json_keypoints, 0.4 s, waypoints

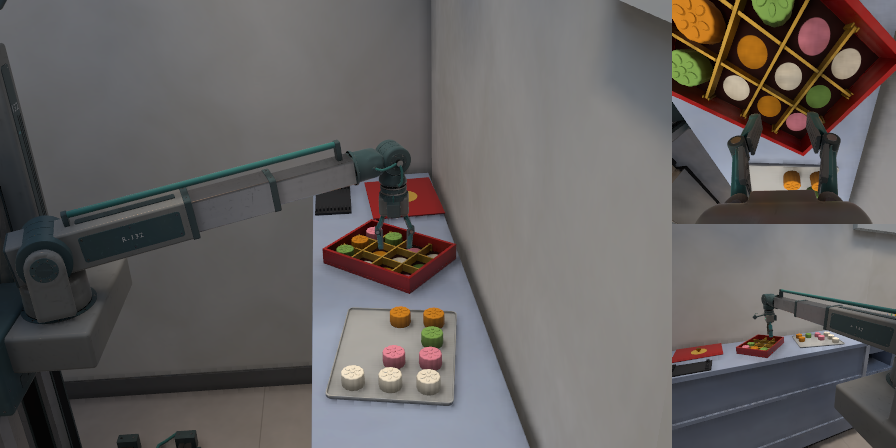R 814 226 85, 0 0 -100, 99 -11 0, 57. Base. Camera 671 -1398 938, 0 90 -44, 100 -3 -6
{"arm": {"points": [813.7, 225.9, 205.4, 775.1, 230.7, 85.4, 852.2, 222.1, 85.4]}, "base": [0.0, 0.0, 0.000]}

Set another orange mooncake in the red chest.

{"arm": {"points": [802.5, 42.8, 203.4, 764.0, 47.1, 83.4, 841.0, 38.5, 83.4]}, "base": [0.0, -0.2, 0.000]}
